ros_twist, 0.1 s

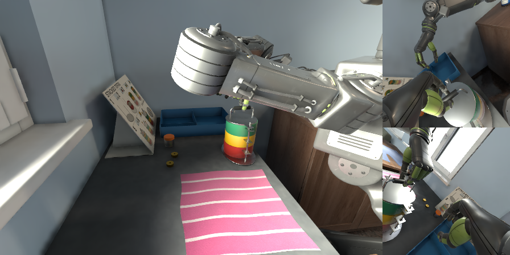R 518 39 203, 4 42 -91, 10 90 42, 34, tips 15 22 125, 21 72 125, 4 72 125, -12 72 122, -28 74 109. L 354 123 201, 0 1 -100, -82 57 1, 3, tips 17 -34 124, 17 -58 126, 6 -45 63, -10 -43 56, -22 -42 51. Base. Camera -31 707 420, 69 -59 -41, -65 -76 -1

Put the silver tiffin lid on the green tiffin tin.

right_twist: {linear: {x: 0.000, y: 0.000, z: 0.000}, angular: {x: 0.00, y: 0.00, z: 0.00}}
right_gripper: {position: 0.034}
right_thumb: {thumb_x: 0.000, thumb_y: 0.000, thumb_z: 0.000}
right_index: {index_x: 0.000, index_y: 0.000, index_z: 0.000}
right_middle: {middle_x: 0.000, middle_y: 0.000, middle_z: 0.000}
right_ring: {ring_x: 0.000, ring_y: 0.000, ring_z: 0.000}
right_little: {little_x: 0.000, little_y: 0.000, little_z: 0.000}
left_twist: {linear: {x: 0.003, y: 0.006, z: -0.007}, angular: {x: 0.00, y: 0.00, z: 0.00}}
left_gripper: {position: 0.022}
left_thumb: {thumb_x: 0.000, thumb_y: 0.160, thumb_z: 0.020}
left_index: {index_x: -0.001, index_y: -0.141, index_z: 0.010}
left_middle: {middle_x: -0.020, middle_y: -0.090, middle_z: 0.291}
left_ring: {ring_x: 0.000, ring_y: 0.050, ring_z: 0.210}
left_little: {little_x: 0.030, little_y: 0.060, little_z: 0.110}
cmd_vel: {linear: {x: 0.000, y: 0.000}, angular: {z: 0.00}}
